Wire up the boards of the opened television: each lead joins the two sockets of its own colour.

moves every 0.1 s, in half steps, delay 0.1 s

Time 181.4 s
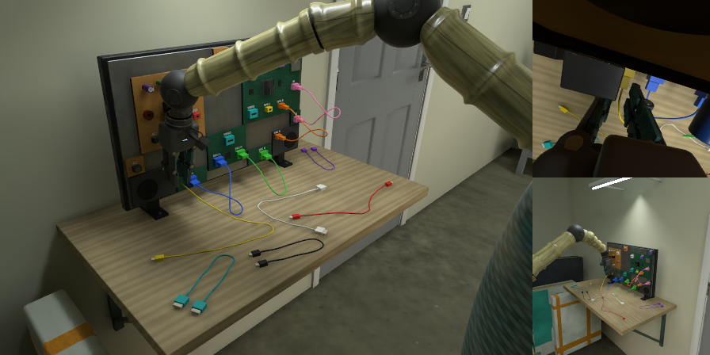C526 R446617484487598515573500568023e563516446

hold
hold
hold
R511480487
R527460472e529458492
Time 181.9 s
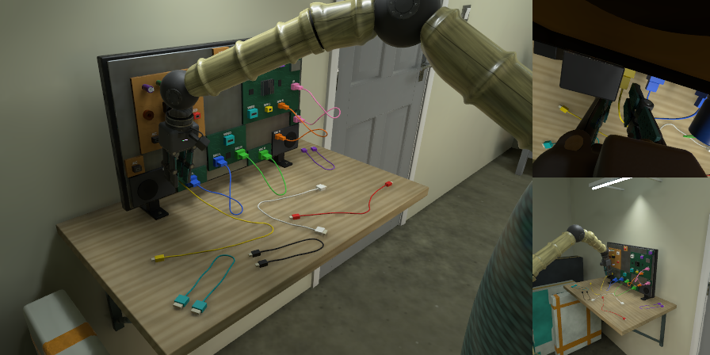C526 R447617484487598514573500568023e563516446

R540448453
R550454436500498500517
R551474418498484496500
R549492402499468492500
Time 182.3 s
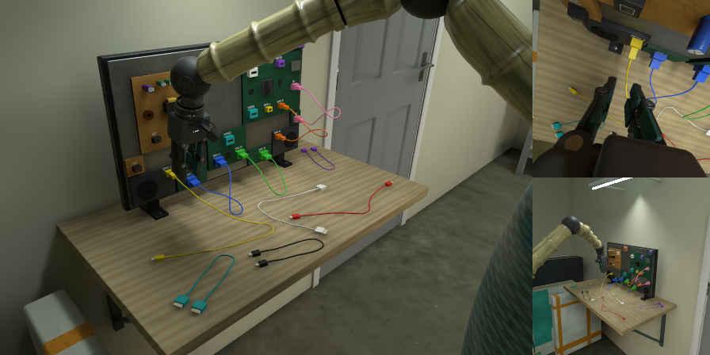C526 R456607472486598515572500570035e571503442

R545504399499446490500e536472507
R543510403497426486500
R534518407495416486500
R516528413495414488500
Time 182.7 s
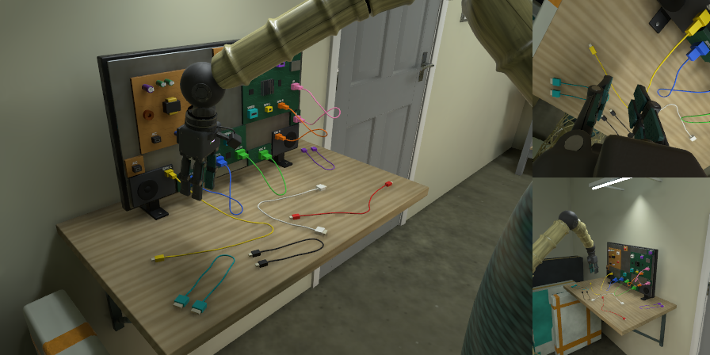C526 R465607450489599508534496594040e579496442

R482546432495416490500e475562554
R449562459493424493500
R431574488494448495500
R425572506498474498500
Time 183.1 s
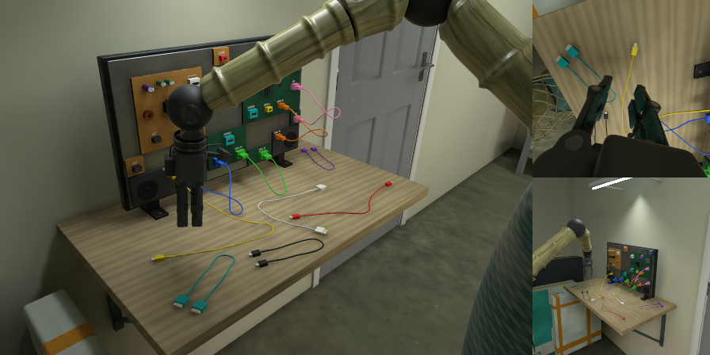C526 R459618438493600499476500597040e574508452

R441562507500490500500
R461558507
R481550506500500502500
R494538503e491526509
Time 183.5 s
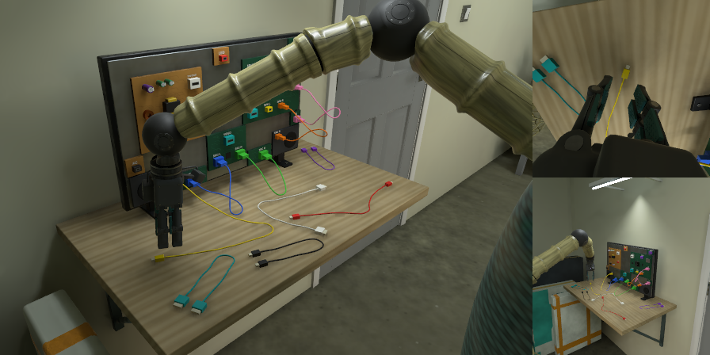C526 R448632440494600498468500595040e562523452

R498520500e497514508
hold
hold
hold
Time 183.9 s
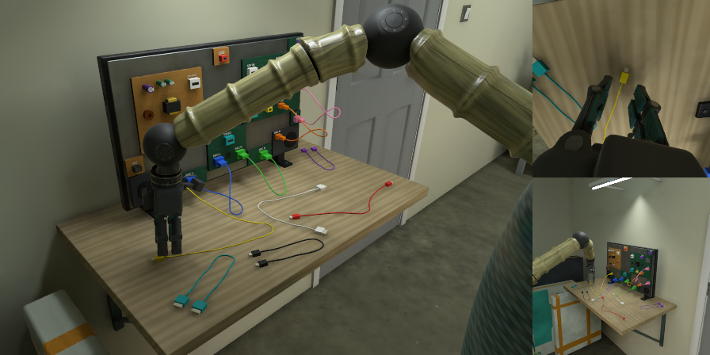C526 R448636440494600498468500595040e560527453

hold
R502510500500500500482
R504522500
R502526500500502502500
R502524500
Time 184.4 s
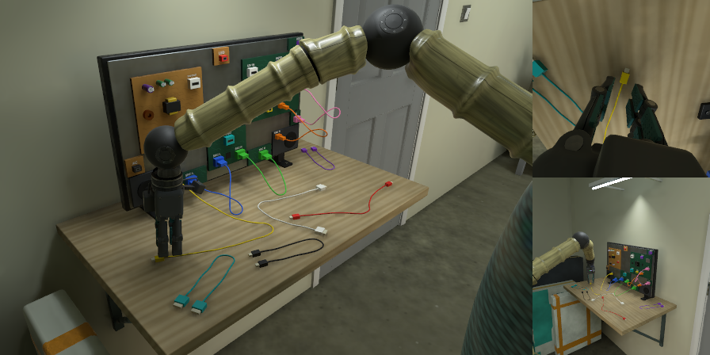C526 R448638440494600498468500595022e560528453

R502522498500500500500
R500516498
R498508500
R500502500
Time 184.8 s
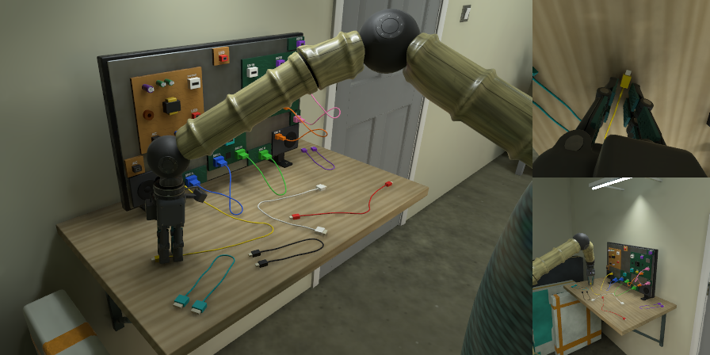C526 R448643440493600498469500595022e559529453

R500502500500500500478
hold
hold
hold
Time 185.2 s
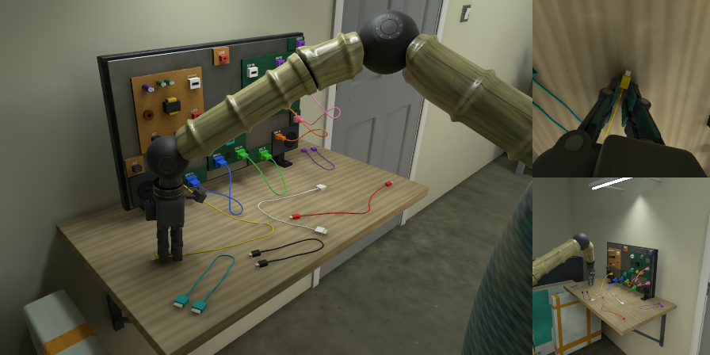C526 R448643440493600497469500595013e558530453

hold
hold
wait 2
R504472502
R509442507500502500500
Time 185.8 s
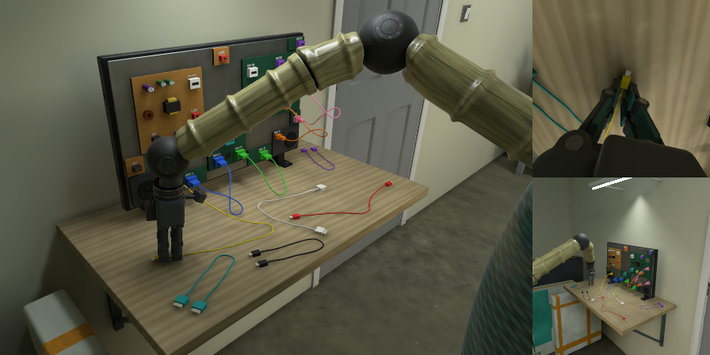C526 R448643440493600497469500595012e558530453

R530422525500510500500e543450512
R550420545500518500500e560440521
R569422562500524500500e574434524
R578428571500528498500e580436525
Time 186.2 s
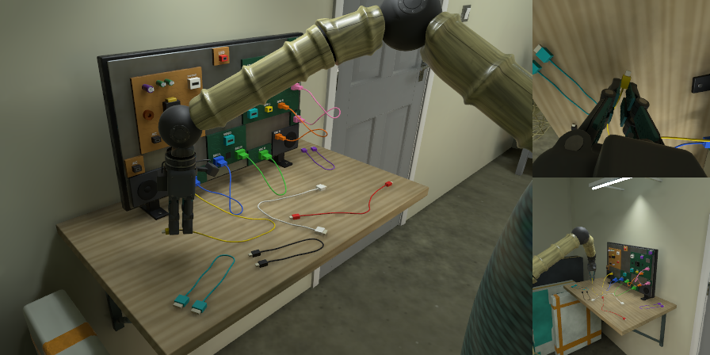C526 R456626447492600499478500598012e568519455

R582432573500532498500e582440523
R582436575500534498500
R582442577500534498500
R581444581500536500500
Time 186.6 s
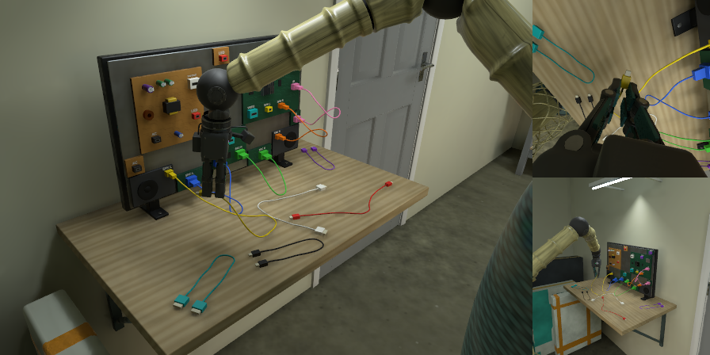C526 R474612463492600501502499600012e586505460

R581450587500538500500e579460515
R578456591500538500500e573470514
R574462597500536500500e567476512
R574468599502536500500e561480513
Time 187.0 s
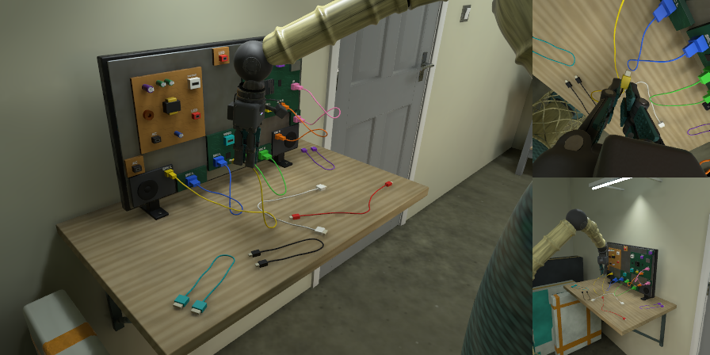C526 R492601482492600503530500595012e604496463

R571474603502536500500e555486515
R567482606502536500500e549494516
R563488610502534500500
R561492612502532502500
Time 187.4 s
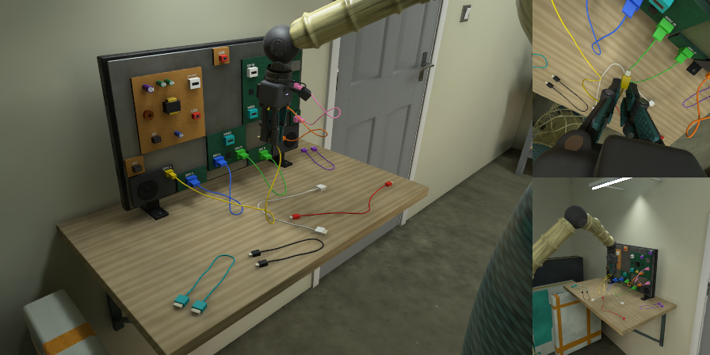C526 R508596505493600505555500584012e617493467

R555492611502528502500
R549492609502524500500e524520528
R530496597502520500500
R509498579500514500500
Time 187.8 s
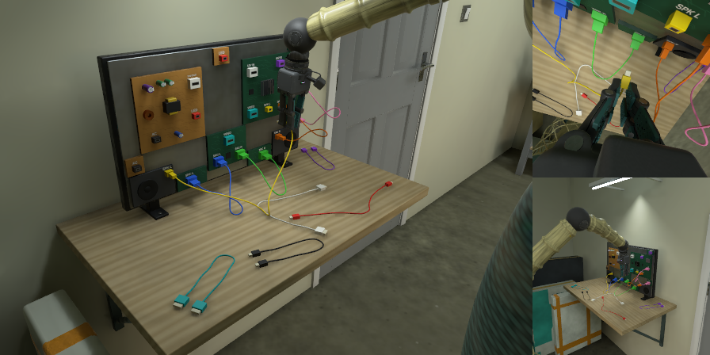C526 R519595530493599507570500571012e624496472

R487498555
R477498536502502500500
R482500519
R494500503
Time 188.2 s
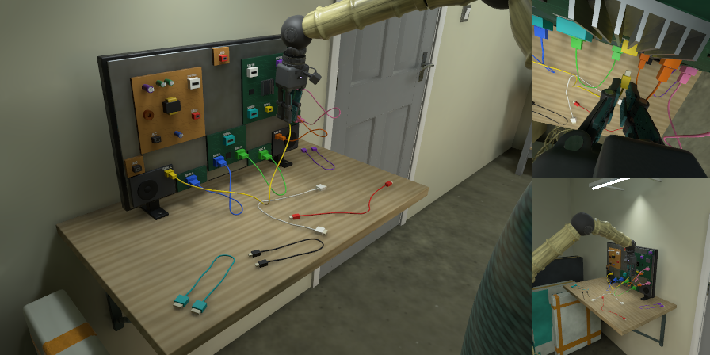C526 R517595541493599507574500568012e620501476

hold
R500498498
hold
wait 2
R498500498
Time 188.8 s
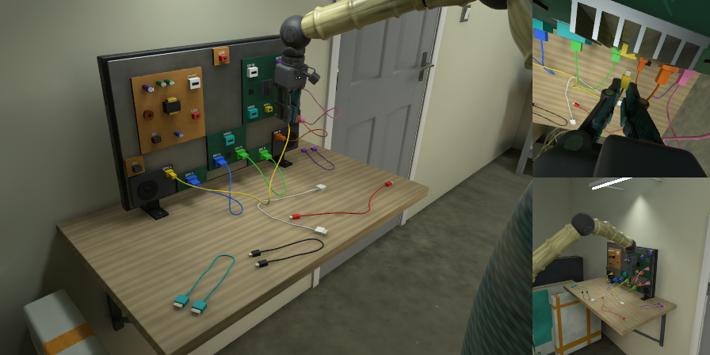C526 R517595541493599508574500568012e620502476

hold
hold
hold
R492488499
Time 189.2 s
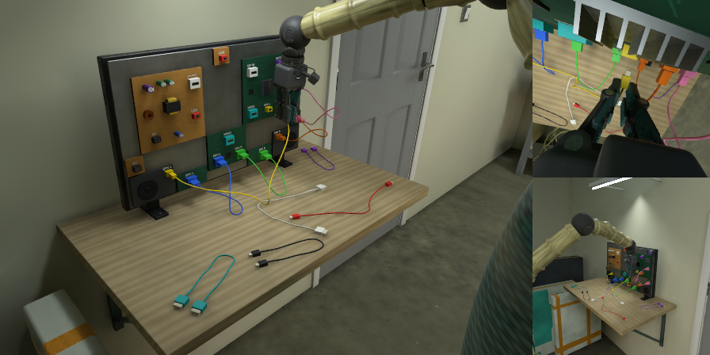C526 R517595541493599508574500568012e619502476

R484480501
R484482503
R488488505
R492494505498500500500
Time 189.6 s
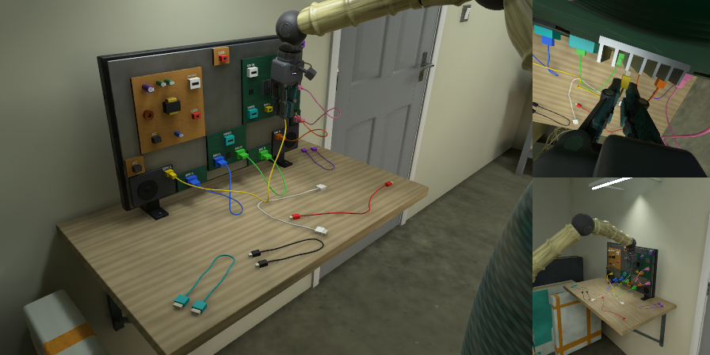C526 R514592542493599508574500568012e617502475

R494498503
R494500503
R494500503
R494498505
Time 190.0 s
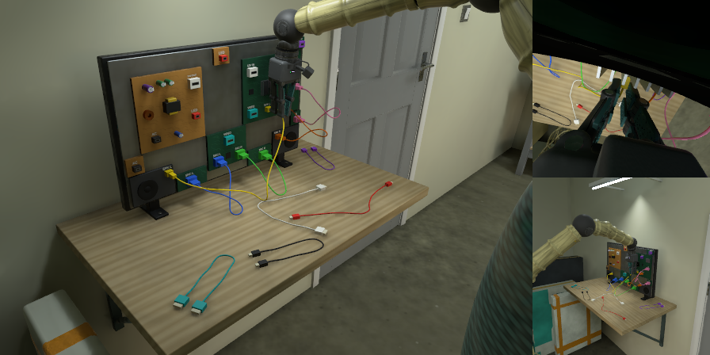C526 R513591543493600507574500568012e616503476

R491498509
R489498511
R487498513
R487498515
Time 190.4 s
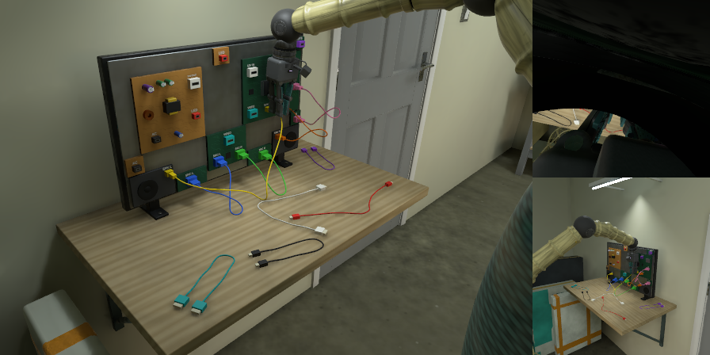C526 R511591544494600506574500568012e613505477

R487500515
R487500515
R489500513506500505500
R493500507
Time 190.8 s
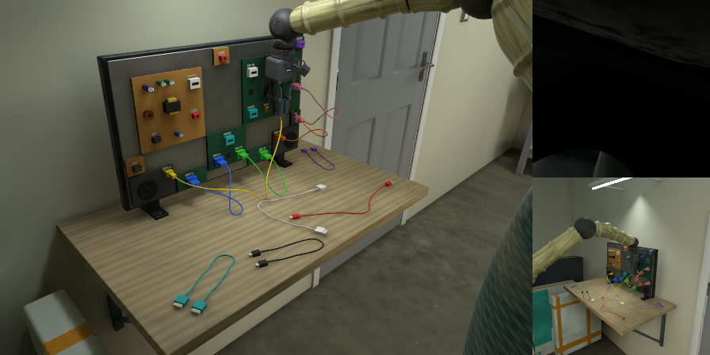C526 R511591544495600505574500568012e612507477

R500500502
R502500498
R505500494e514494501
hold
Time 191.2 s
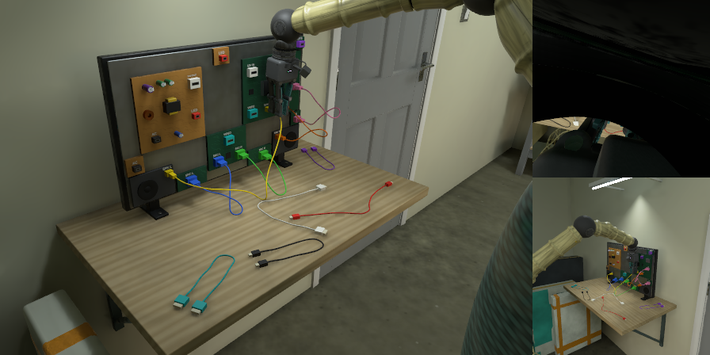C526 R511591544493599507574500568012e613505476

hold
R500498498
R498498500498500498511
hold
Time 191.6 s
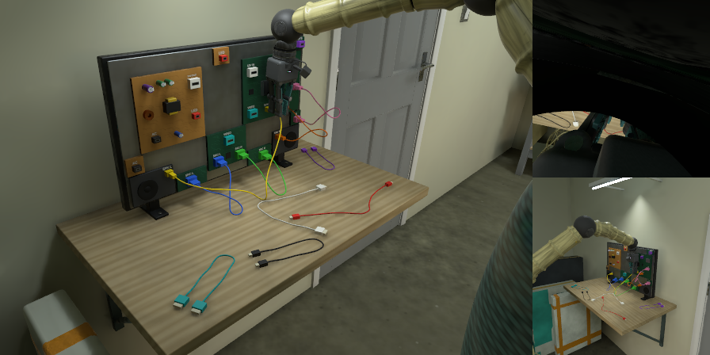C526 R511591544493599507574500568012e614505477

hold
hold
hold
hold
R511478487
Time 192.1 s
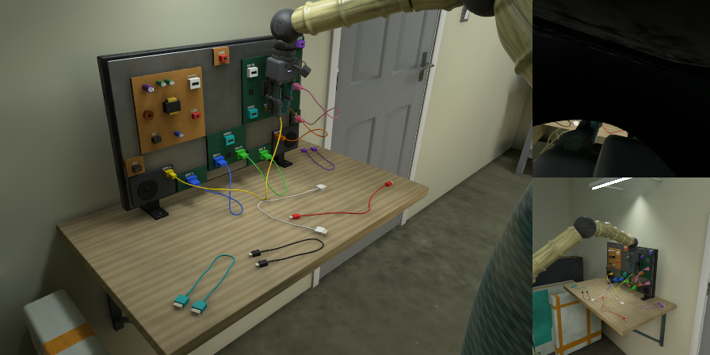C526 R511591544494600507574500568023e614505477

R525458470500498500500
R531454446500490500500
R527472424500482500517e550458478
R510506407500472498500e540468481
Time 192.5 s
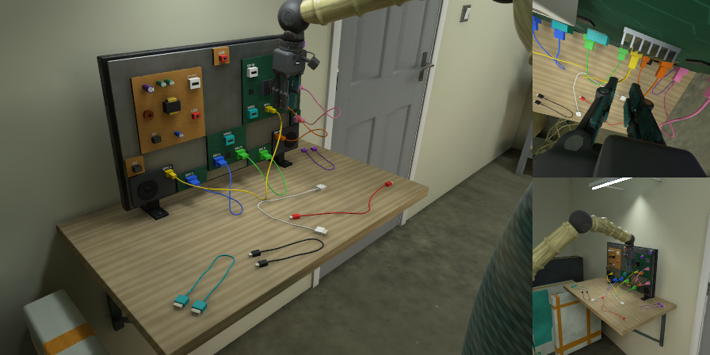C526 R516584536493600507570500571023e620499473

R495536395500466496500e519480486
R485550390498462496500
R483552392498458498500
R483554392498456498500
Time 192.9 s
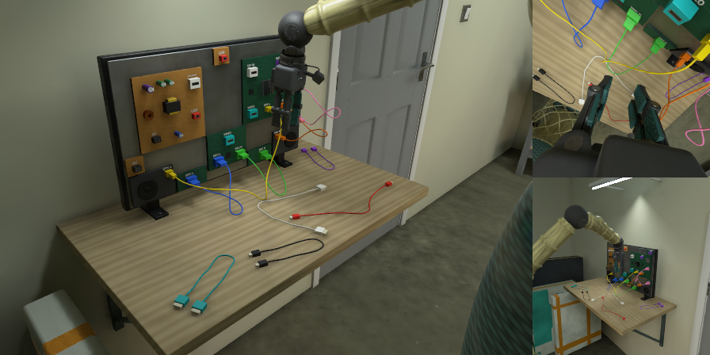C526 R515591513493600505549499587040e625493470

R481554394498454498500
R479556394498454498500e485512509
R481556394498454498500
R481556398498454500500
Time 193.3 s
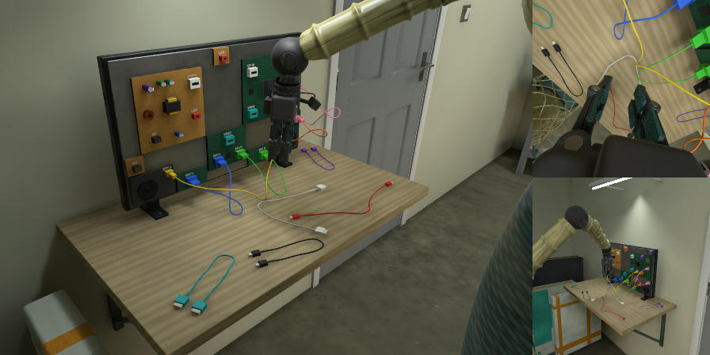C526 R511604489494600503516498599040e622494469

R481558396498454500500
R479560396498456500500e461522505
R481558398498460500500e457524504
R482560402498464500500
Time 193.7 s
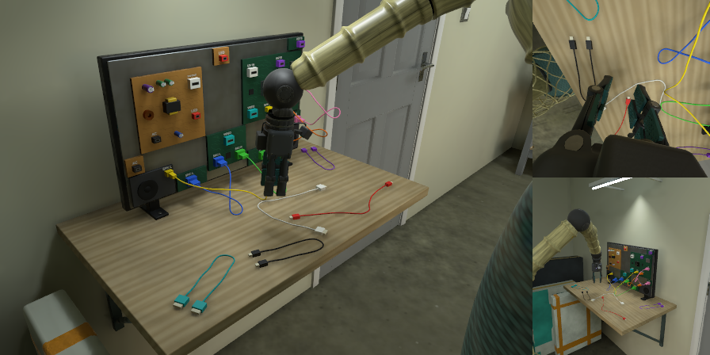C526 R506617466494600500481499598040e615497470

R482560408498468500500
R484556424498476500500
R491552445498484502500
R496546472498492502500
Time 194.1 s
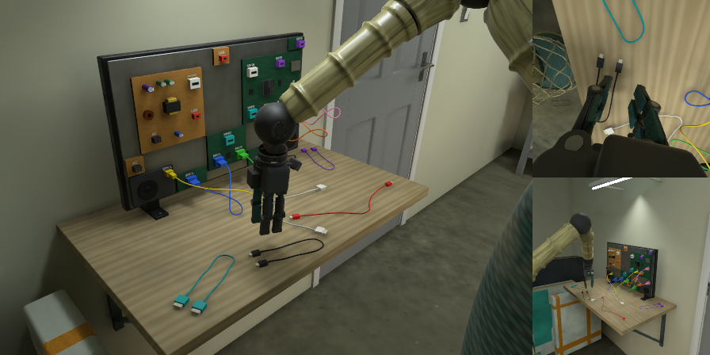C526 R502629448494600498461500592040e603501468

R499538490e479518506
R498520498500500500500e490512505
hold
hold
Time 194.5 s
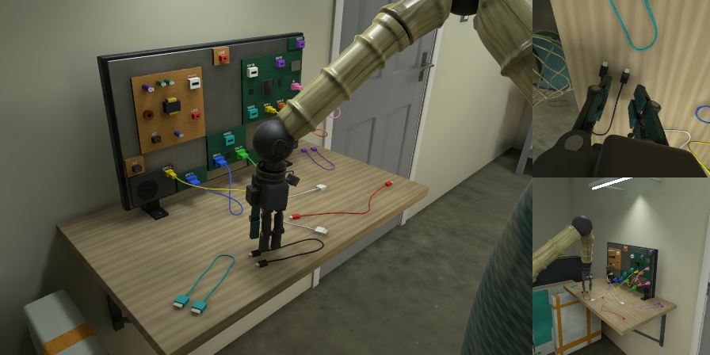C526 R502636446494600497458500591040e598504468

hold
R500512502500500500482
R502524500
R500528500
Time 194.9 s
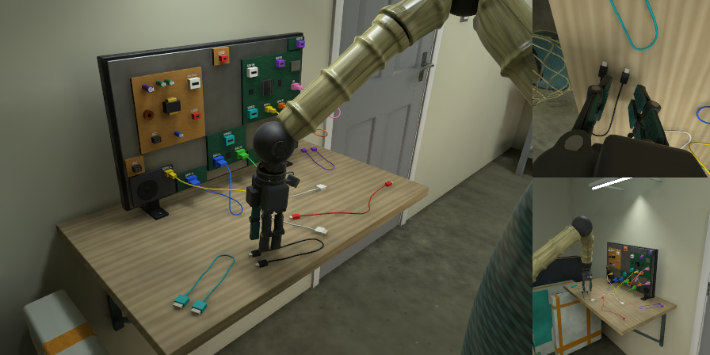C526 R502638446494600497458500591037e598504468

R500524500
R500520500
R500516500
hold
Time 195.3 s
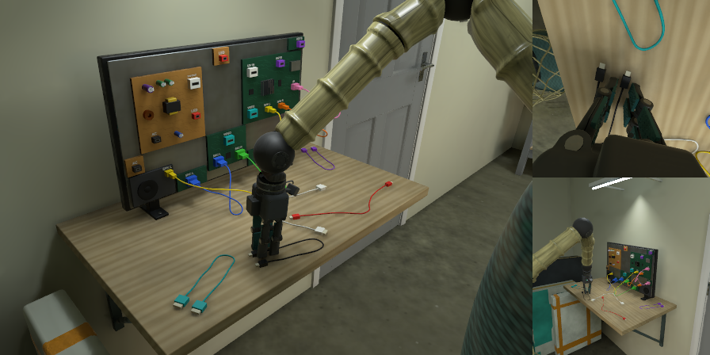C526 R502643446494600497458500591022e595506468

R500504500500500500478
hold
hold
R500504500
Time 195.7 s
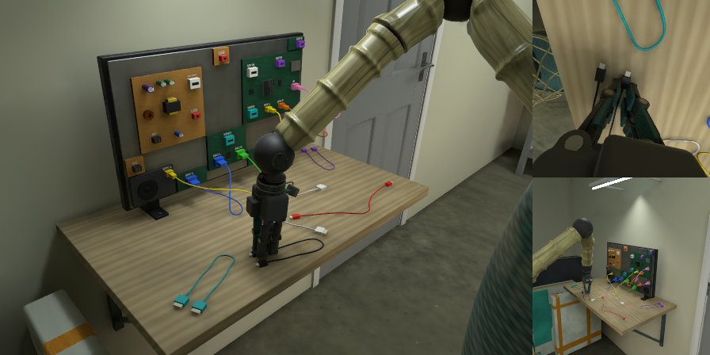C526 R502643446494600497458500591012e595507469

hold
hold
R498478502
R492450503502504500500e520480496
R465432507502520500500
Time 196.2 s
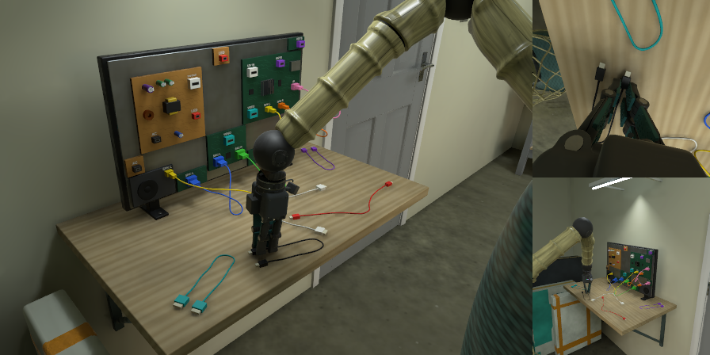C526 R502640446494600497459500591012e596506468

R435432512502538500500
R408442516502552500500
R396450521502560502500
R394454523502566504500e433500442
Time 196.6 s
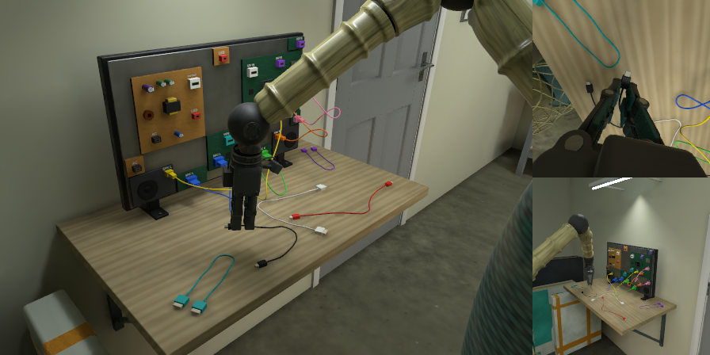C526 R486626449494600500489499599012e592501461

R392458523501570506500e429506438
R389462525503570506500e425512433
R389462525503570506500e423520435
R391464527503564508500e427530443
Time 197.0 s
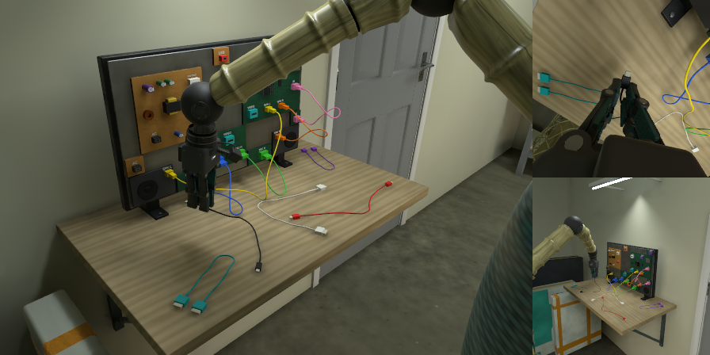C526 R462617455493600505541498591012e576503448

R397468531503554508500
R415476531501540506500
R435484531501524506500
R455492532502512504500
